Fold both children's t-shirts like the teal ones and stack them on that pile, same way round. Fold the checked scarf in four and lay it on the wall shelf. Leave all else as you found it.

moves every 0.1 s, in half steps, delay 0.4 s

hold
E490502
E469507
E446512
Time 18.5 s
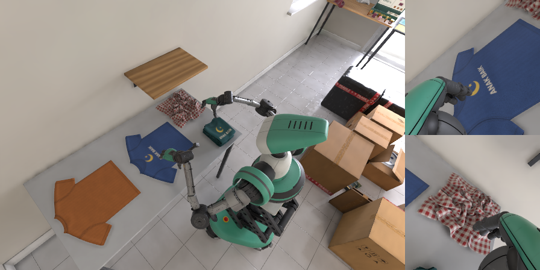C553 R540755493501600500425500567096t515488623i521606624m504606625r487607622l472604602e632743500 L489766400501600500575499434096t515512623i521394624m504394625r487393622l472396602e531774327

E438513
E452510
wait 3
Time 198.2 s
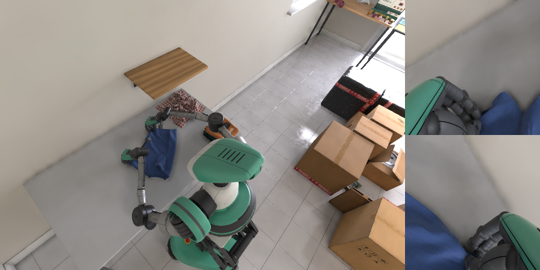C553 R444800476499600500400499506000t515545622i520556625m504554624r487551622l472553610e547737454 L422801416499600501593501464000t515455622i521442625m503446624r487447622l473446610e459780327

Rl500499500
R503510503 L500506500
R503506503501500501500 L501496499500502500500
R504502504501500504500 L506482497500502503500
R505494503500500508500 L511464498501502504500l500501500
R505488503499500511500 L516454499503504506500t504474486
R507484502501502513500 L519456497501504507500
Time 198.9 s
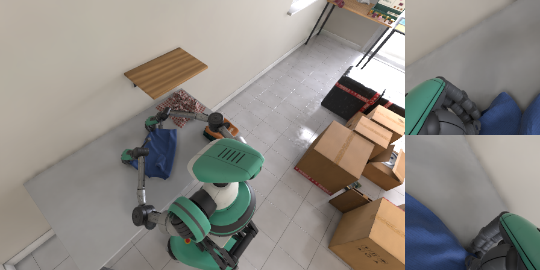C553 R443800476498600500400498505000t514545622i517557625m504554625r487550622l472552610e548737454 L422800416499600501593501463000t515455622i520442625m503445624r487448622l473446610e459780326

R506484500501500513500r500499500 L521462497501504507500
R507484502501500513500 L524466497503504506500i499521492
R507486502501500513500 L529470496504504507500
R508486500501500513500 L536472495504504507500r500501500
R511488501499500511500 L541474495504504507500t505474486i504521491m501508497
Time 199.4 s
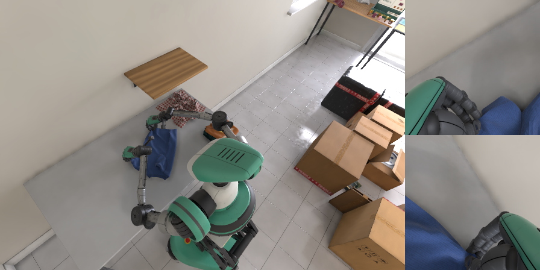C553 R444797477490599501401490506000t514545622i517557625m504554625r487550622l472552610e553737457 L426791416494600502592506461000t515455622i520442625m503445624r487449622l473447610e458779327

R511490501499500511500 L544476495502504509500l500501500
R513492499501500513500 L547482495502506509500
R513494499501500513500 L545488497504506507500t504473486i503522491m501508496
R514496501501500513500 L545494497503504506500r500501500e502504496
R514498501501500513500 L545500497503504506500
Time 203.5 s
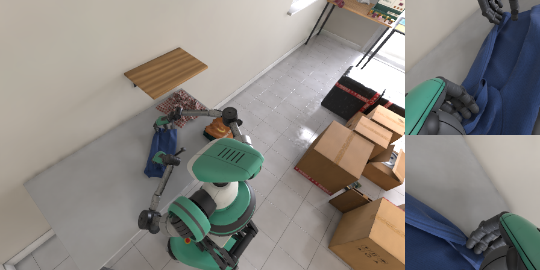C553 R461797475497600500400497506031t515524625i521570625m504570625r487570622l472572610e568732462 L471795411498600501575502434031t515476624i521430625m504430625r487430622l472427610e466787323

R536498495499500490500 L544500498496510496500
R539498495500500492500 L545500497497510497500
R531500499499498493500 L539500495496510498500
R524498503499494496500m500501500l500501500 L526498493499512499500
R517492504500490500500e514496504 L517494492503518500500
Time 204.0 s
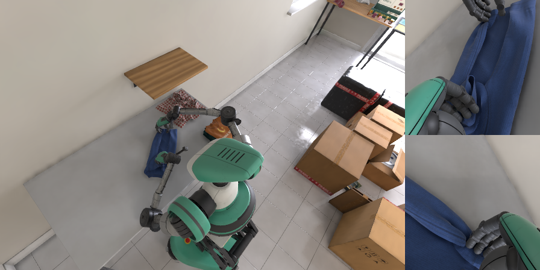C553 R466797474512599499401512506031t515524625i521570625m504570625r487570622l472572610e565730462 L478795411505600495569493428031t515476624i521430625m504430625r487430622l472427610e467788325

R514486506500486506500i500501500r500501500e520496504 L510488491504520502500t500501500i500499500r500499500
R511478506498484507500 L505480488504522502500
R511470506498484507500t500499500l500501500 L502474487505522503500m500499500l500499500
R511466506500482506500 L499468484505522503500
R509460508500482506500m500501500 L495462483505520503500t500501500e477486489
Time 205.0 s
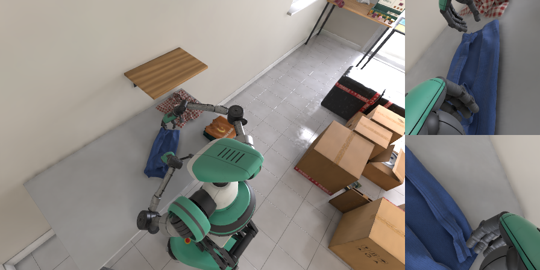C553 R476786477508600500402508483033t515523625i521571625m504571625r487571622l472573610e576728464 L485785405501600499540498409033t515477624i521429625m504429625r487429622l472426610e463786321

R500496500500498500500
hold
L500498500
R501500499500502500500 L499498501
R504498496500508500500 L490498507500506500500
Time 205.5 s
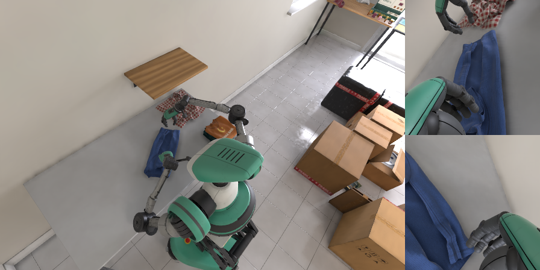C553 R477779477505600501403505476034t515523625i521571625m504571625r487571622l472573610e578727464 L483779402500600500532500405033t515478624i521429625m504429625r487429622l472426610e461784320

R508496490499516501500 L481496515500512500500
R511496485497524503500e530486500 L472496525501516499500
R512496481497530503500 L467496532500522497500
R512496481499532501500 L466494534500524497500
R511498479499530501500 L467494535501522499500
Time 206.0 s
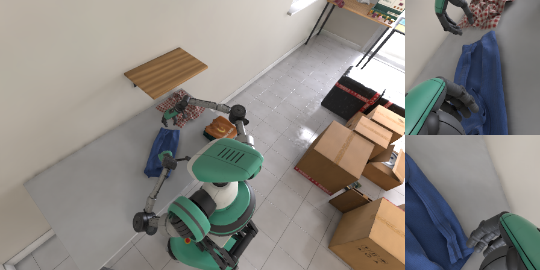C553 R477779477505600500402505480034t515523625i521571625m504571625r487571622l472573610e578727464 L482779403500600500529500404033t515478624i521429625m504429625r487429622l472426610e461784320

R510498478497530503500 L467496535501522499500
R510498481497532503500 L467498535500522497500
R507496481499532501500 L468498534500522497500
R507498478499530501500 L471498534501524499500
R505500479497530503500e506486497 L473498533501524499500
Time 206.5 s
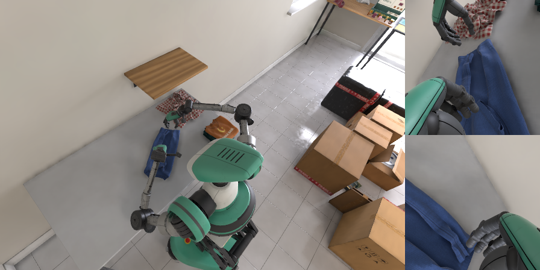C553 R480778472502600497400502508034t515523625i521571625m504571625r487571622l472573610e586723464 L473778412502600500509500400033t515478624i521429625m504429625r487429622l472426610e458781322

R505500479497532503500e503486497 L473500533500522497500
R503498479499532501500 L474498534500520497500
R501502477499532501500r500501500l500501500 L476500533501518499500i500499500m500499500r500499500
R500502479499532501500 L477502534501518499500
R498502477499532501500 L478502536499518499500
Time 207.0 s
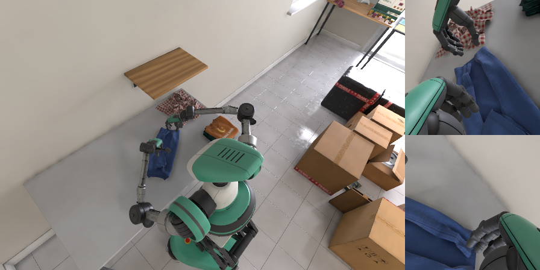C553 R482778466499600495407500537034t515523625i521571625m504571625r487571622l472573610e590721463 L465778421504600499486499401033t515478624i521429625m504429625r487429622l472426610e456776328

R497504476499530501500 L480502537499516499500
R496504474499530501500 L482504537501516499500
R496504474497532500500 L485504537501516499500e495470534
R494506473497532500500t500499500i500501500e463490498 L485504537499516499500l500499500e493462534
R492506473499532501500 L485506540499516499500e501460540
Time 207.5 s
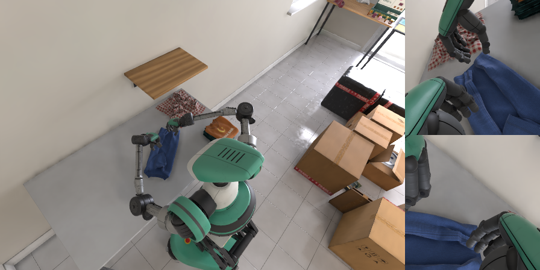C553 R481779459495600495424499565034t515523625i521571625m504571625r487572622l472574610e586720463 L458778432506600497467499405034t515478624i521428625m504428625r487428622l472426610e455769339

R490506474499532501500 L486506542501518499500
R490508471499530501500 L489506539501518499500
R489508472499528501500 L491506538499516499500
R490506480499524501500 L493506531500512500500
R494504487500516500500 L496504520500508500500
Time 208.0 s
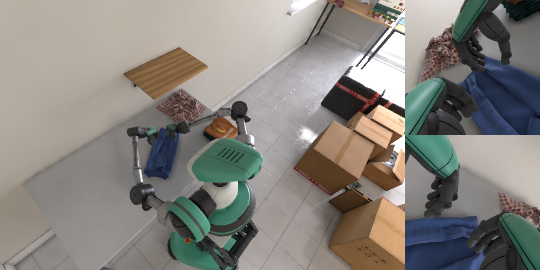C553 R479780453492600495444500583035t514522625i521572625m504571625r487572622l472574610e578718463 L454780442508600495454499411034t515478624i521428625m504428625r487428622l472426610e455761347

R498500491500508500500
L499498501
L500500500
R500500500
hold
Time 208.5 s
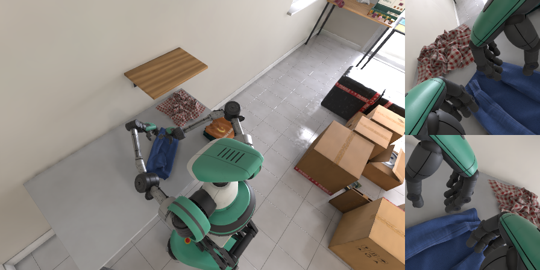C553 R477782447490599496464500593035t514522625i521572625m504571625r487572622l472574610e567718461 L452782450508599494443499418034t515478624i521428625m504428625r487428622l472426610e460750359

hold
B502494500
B506482500
L503500503500500500500 B512467500
B516457500
B517453500
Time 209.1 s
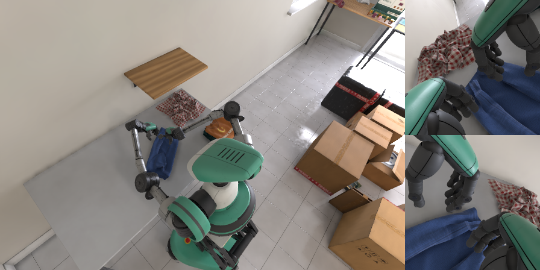C553 R477782447490599496464500593035t514522625i521572625m504571625r487572622l472574610e568718462 L452782450508599494444500417034t515478624i521428625m504428625r487428622l472426610e461751359

B515456500
B511466500
B506482500
hold
L495498491
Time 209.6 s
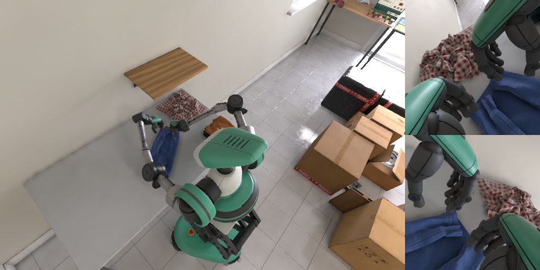C553 R484782465490599496464500593035t514522625i521572625m504571625r487572622l472574610e575718479 L460782468508599494444500417034t515478624i521428625m504428625r487428622l472426610e467751376

hold
hold
hold
hold
hold
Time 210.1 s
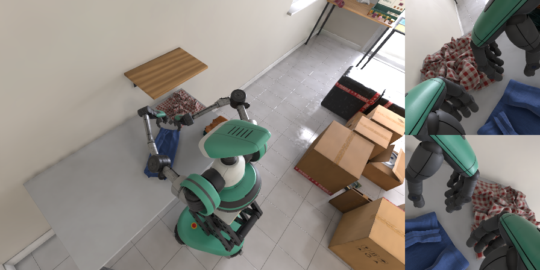C553 R488782474490599496464500593035t514522625i521572625m504571625r487572622l472574610e579718488 L463782476508599494444500417034t515478624i521428625m504428625r487428622l472426610e471751385

hold
hold
hold
R500508500 L500508500
R500520500 L500520500
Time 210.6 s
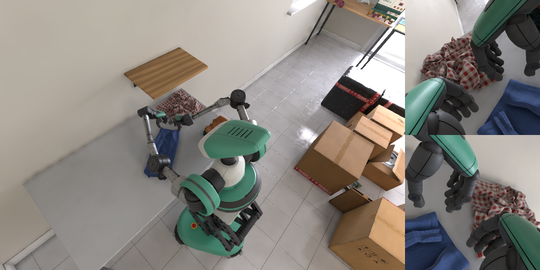C553 R488782474490599496464500593035t514522625i521572625m504571625r487572622l472574610e579718488 L463782476508599494444500417034t515478624i521428625m504428625r487428622l472426610e471751385

R501532499 L500534500
R501538499 L501540501
R501542501 L501544501
R501542501 L500542500
R500534500 L500534500
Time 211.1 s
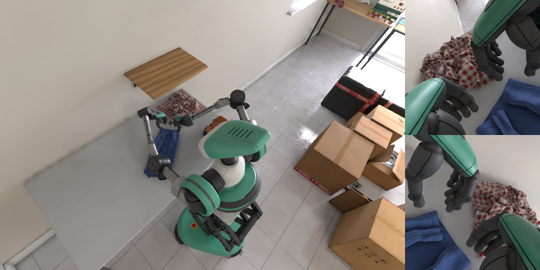C553 R488785474490599496464500593035t514522625i521572625m504571625r487572622l472574610e578720488 L463785476508599494444500417034t515478624i521428625m504428625r487428622l472426610e472752385

R500524500e493504498 L500524500
R501512499 L500512500
R501502499
L501500499
hold
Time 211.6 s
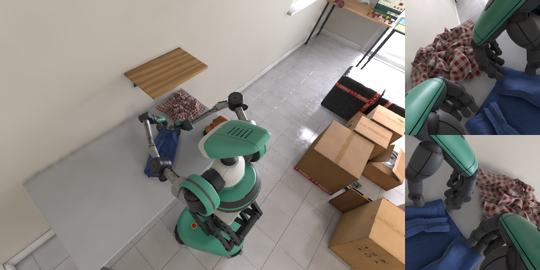C553 R488795474490599496464500593035t514522625i521572625m504571625r487572622l472574610e577724488 L463795477508599494444500417034t515478624i521428625m504428625r487428622l472426610e473756385

hold
R500500500
R500506500 L500506500
R500512500 L500512500
R500516500 L501516499
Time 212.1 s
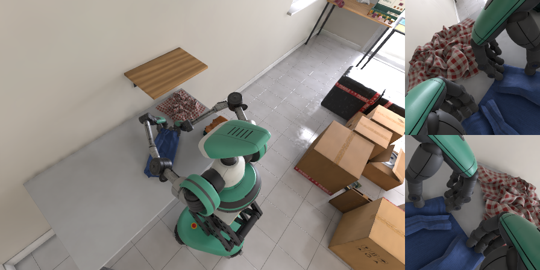C553 R488796474490599496464500593035t514522625i521572625m504571625r487572622l472574610e576724488 L463797477508599494444500417034t515478624i521428625m504428625r487428622l472426610e473756384

R499516499 L501516499
R499514499t501500500m500501500 L500514500
L500510500
R501508499m500502501 L500510500t501501500
Rm500502502
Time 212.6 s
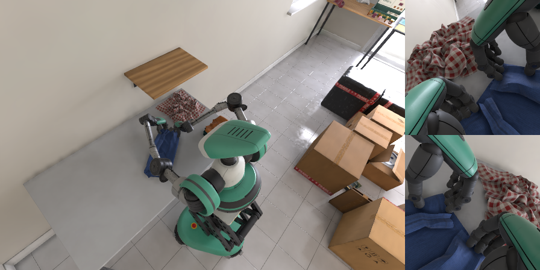C553 R488799474490599496464500593034t514522625i521572625m504571625r487572622l472574610e576725488 L464799477508599494444500417034t515478624i521428625m504428625r487428622l472426610e474757384

L499510499
Rt501499500m500502502
hold
Rm500503502 Li500499501
hold
Lm500499501
R500508500 Lt501501501
L499508499
Rm500504502 Li500498500
Rt500499500
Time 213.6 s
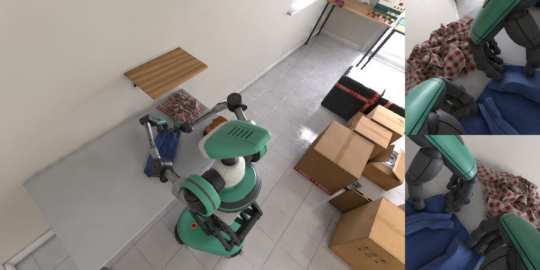C553 R488799474490599497464499593035t515522624i521572625m504571625r487572622l472574610e575726488 L464800477508600495444500417034t515478625i521429626m504428625r487428622l472426610e474757385

hold
Lt502502500m499498501
Rt500502500i500498500m500501501r500498500l500498500 Lt501499500i500501500m499500500r500502500l500502500
R501508499t500506499i500497499m500499500r500494500l500494500 L499510499i500502500m500501500
Rt501513498i500494499m500497500 Lr500503500l500501500
Rt501516496i500492498m500496499 Lt501494499i500504499m501502499r500505500l500506500
Rt501515496i500492498m500496499r501497500l500498500 Lt501488498i500506499m500503499r500505500
R501508499t501512496i500492498m500495499r500497500l500497500 L497510497t501482496i500509498m500505499
Rt500505499i500496500m500497500 Lt501482495i500509498m500505499r500502500
R500508497t499499501i500499501m500498501r500497500l500497500 Lt501488496m500505499r500503500l500502500
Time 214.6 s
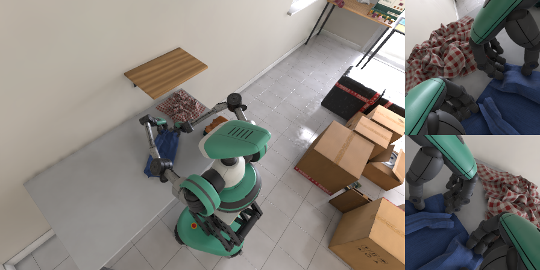C553 R488799474490599497464499593020t516532623i521567624m504568624r487567622l472569610e576726488 L464800477508600495444500417033t515477625i521430625m504429625r487431622l472428610e474757384

Rt499495502i500502501l500497500 Lt500498500i500503500m500503500r500504500l500503500
Rt499494503i500502501m500500502r500497500l500497500 Lt499504502i500500501m500501501l500503500
R501508499t499494502l500497500 L497508497t499506503i500499501l500503500
R501510499t499495502i500502501r500498500 L497510497t499506502r500502500l500503500
Rr500498500 Lr500502500
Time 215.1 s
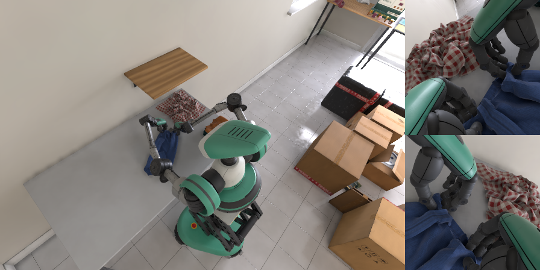C553 R488799474490599497464499593008t516539621i521561624m504563623r487563622l472565610e575726488 L464800477508599495444500417007t517459620i521438624m504435624r487436622l472434610e474758384

R501510499t500497501 Lt499505502r500502500
Rt500497501i500502501 Li500499501
Rt500497501r500501500l500501500 Lt499506502i500498501m500500501r500499500l500499500
R503510497r500503500l500503500 L497510497r500497499l500497500
Rt500497501r500505500l500505500 Lt499507502r500496499l500495500
R502510496t499499501i500500501r500502500l501502500 L496510496t499504501i500500501m500502500r500499500l500498500
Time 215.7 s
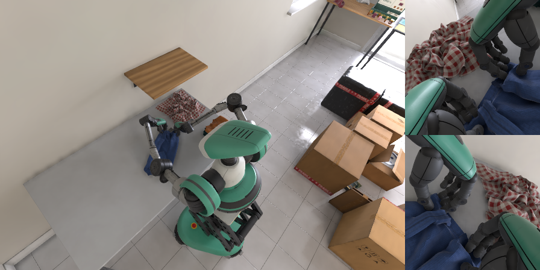C553 R488799474490599497464499593015t515533624i521562625m504563624r487560622l472562610e575726488 L464800476508600495444501417011t516463623i521438625m504436624r487440622l472438610e474758384

Rt500502500m500502501r500497500l501497500 Lt499500500i500501500m500501500r500504500l500504500
Rt500509498i500496499m500499501 Lt500495498i500503499m500502499
R503510497t501514496i500493498m500497500r500496500l500496500 Lt500493498i500504498m500502499r500504500
Rt501514496 L496510498t501492498i500504499
R501508499t501513495i499493498m500497500r500498500l500498500 Lt501486496i499508498m500504499
R503508497t501513494i499492497m500496499 L497508497t502479491i499512496m500506498
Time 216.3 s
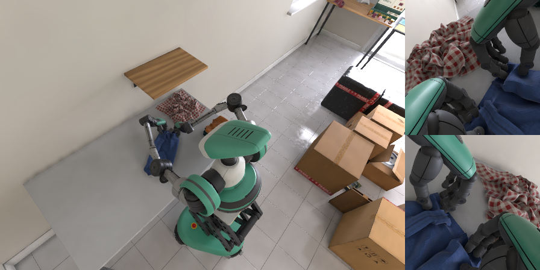C553 R488799473490599497464499593015t515532624i521562626m504564624r487563622l473565610e575726488 L464800476508600495444500417013t516465623i521438625m504436625r487438622l472435610e474758384

Rt502516493i499489496m500495499r500498499l500498500 L496508496t503476488i499514494m500508497l500501500
R502510496t502519490i500487495m500494498 Lt503477488i499515494r500502500
Rt503523488i499485494m500493498 L496510496m501508497
Rt503523488i499484494r500498500 Ll500501500
R503510497t503523488m500493498 L495510497t503477488i500516494
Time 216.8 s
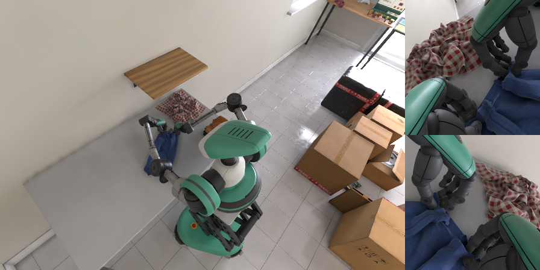C553 R488799473490599497464499593002t516543621i521559624m504561624r487559622l473560610e575726488 L463800476509599495444500417002t516457621i521441624m504439624r487441622l472439610e474758384

R504510496t503524488l500499500 L495510497i500517494r500501500l500501500
Rt503524487i500483493m500492498 L496510496
Rr501498500l500498500 Lm500509497l501501500
Rt503525487i499482493 Lt502477487r500501500
Li499518493l500501500
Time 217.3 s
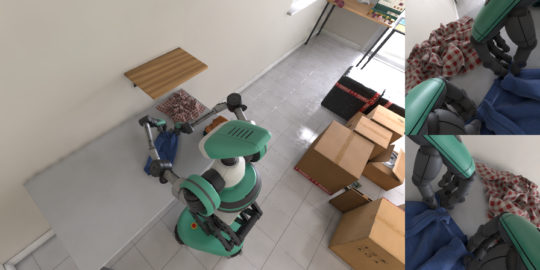C553 R488799473490599497464499593000t516544621i520559625m504560624r487557622l473559610e575726488 L463800475509599495444501417000t517455621i521440624m504440624r487443622l472441610e473758383

Rm500492497 Lt502476487r500502500l500501500
Rm500491497
Ri499481492r500498499
Ll500501500
R501510499 L495510497
R503502495r500499500 L493500493
R503492489501500499500l500499500 L492490488501500499500m500509497
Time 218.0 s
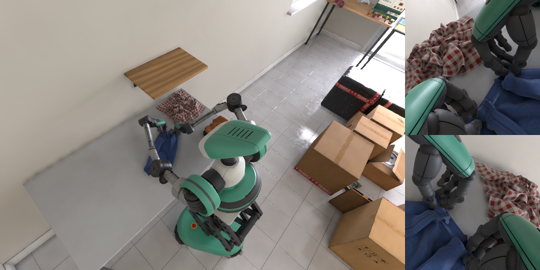C553 R488799472490599497463499593000t517544622i522559625m503559624r488555622l472556610e575726488 L463800475509599495444501417000t517455621i522441625m504440624r487445622l473443610e473759383

R502478485504500502500 L488474484504500496500
R501464477507500502500t503526486r500499500 L490458480506500495500
R501458475508500503500 L491452475506500495500t502475487i498519493
R500460473508500503500 L493456474506500495500
R500462473508500503500m501491496e486478494 L492460473507500493500l500501500
R499462472511500503500e482474492 L492462470510500493500i500520492m501508496r500501499
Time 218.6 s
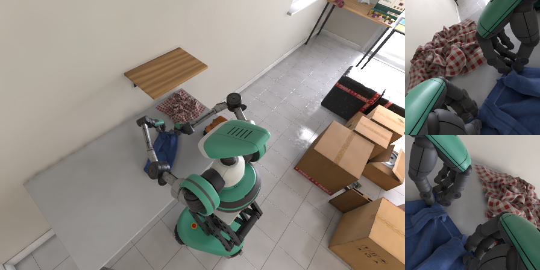C553 R489795469489599500464496593000t517544622i523558625m503559625r488554622l472556610e575724488 L461795472511599498444504418000t517455621i522440625m504442624r487445622l472444610e470760379

R498464467511500503500 L495462467510500493500t503474486
R499464466511500503500 L496462466509500492500r500501500
R499472472510500502500 L499470472507500493500m501508497r500501500l500501500
R497480479507500502500 L498482480504500496500t501475486i496520492
R499490490 L499490490m500507497
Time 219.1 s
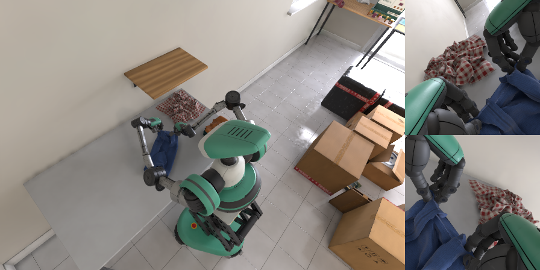C553 R488784462485598509464486592000t517544622i523559625m504559625r488553622l472556610e570719485 L459784465516598506444514418000t518454622i523440626m504443624r487446621l472444610e466764371

R500496497 Li496521492r500501500
L500500500500500500500m500507497
Lt502474486l500501500
hold
Li498522491r500501500 B496506500
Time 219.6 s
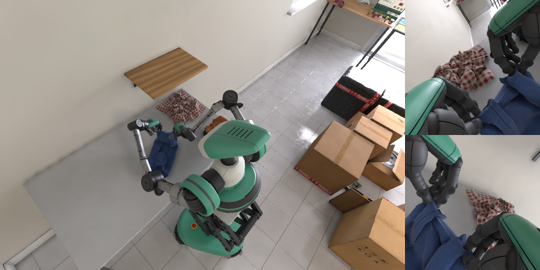C553 R488779457484598514464481591000t517544622i523559625m504559625r488553622l472555610e566717483 L459779460520598510445519419000t518454622i522440626m504445624r487447621l472445610e465766367

Lm501507497 B489516500
L500498494 B482526500
B477533500
B475537500
R501500499501500501500 B475537500
B477533500
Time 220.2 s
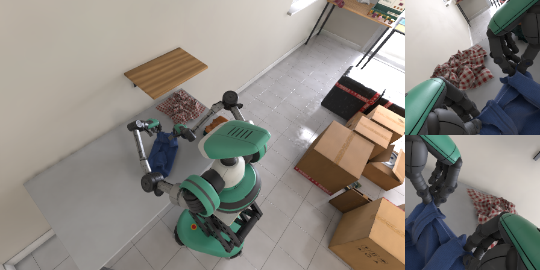C553 R487780453484598514464481591000t517544622i523559625m504559625r488553622l472556610e565717476 L458780456520598509445519419000t517454622i519440626m504445624r487449621l472446610e464766359

B482526500
B489516500
hold
hold
hold
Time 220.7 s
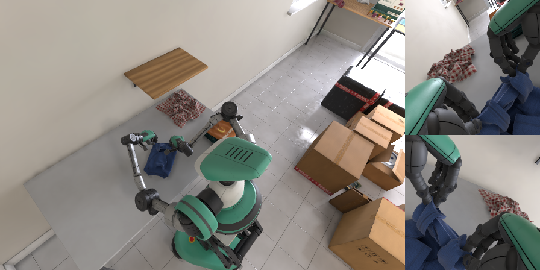C553 R484779431483597515464480591000t517544622i523559625m504559625r488553622l472556610e563717457 L455779433520597510445520419000t517454622i518440626m505445624r487449621l472446610e461766340

hold
hold
hold
hold
hold
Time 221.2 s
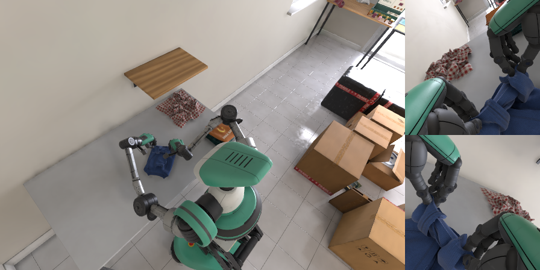C553 R484779427483598514464480591000t517544622i523559625m504559625r488553622l472555610e562717452 L455779430520598510445519419000t517454622i518440626m505445624r487449621l472446610e461766336

R500500500
hold
L500498497
R498500491503500500500 L498500491501500499500
R494502484504500502500 L494504484504500496500
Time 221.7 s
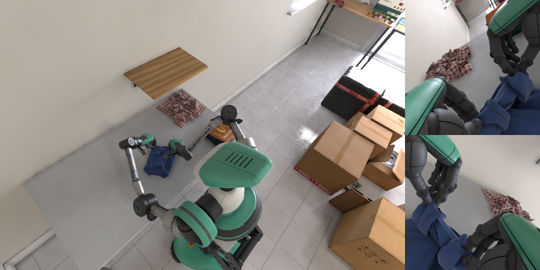C553 R484779426483598514464480591000t517544622i523559625m504559625r488553622l472555610e562717452 L455779429520598510445519419000t517454622i518440626m505445624r487449621l472446610e461766335

R490506474508500503500 L489508475507500496500
R489510467510500505500 L485508468509500495500
R489512464510500505500 L485512465510500493500
R489514467510500505500 L488514468510500493500
R492516470511498503500 L490516471509500495500
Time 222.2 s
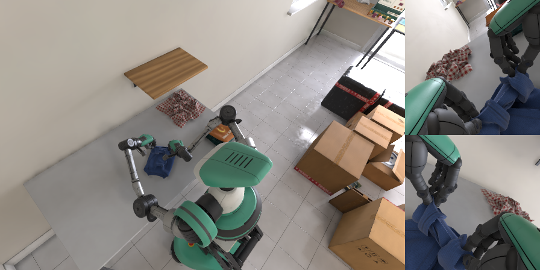C553 R483780424482597517464478591000t517544622i523559625m504559625r488553622l472555610e558718450 L454780427521597512445522419000t517454622i518440626m505445624r487449621l472446610e461768332

R493516471511498503500e462502472 L493516471509500495500
R496520471508500503500 L493520471507500493500
R497522473507500505500 L494522473506502495500
R499526474505500503500 L496526474504500496500
R498526477507500502500 L498526477504500496500
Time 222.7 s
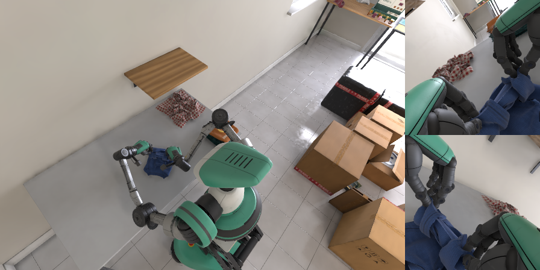C553 R480783416479594525465468588000t517544622i523559625m504559625r488553622l472555610e549720446 L451783419526594520447532422000t517454622i518440626m505445624r487449621l472446610e461773325

R500524482507500502500 L498524483504500496500
R501516486 L499518487503500497500
R502508493
hold
L500500500
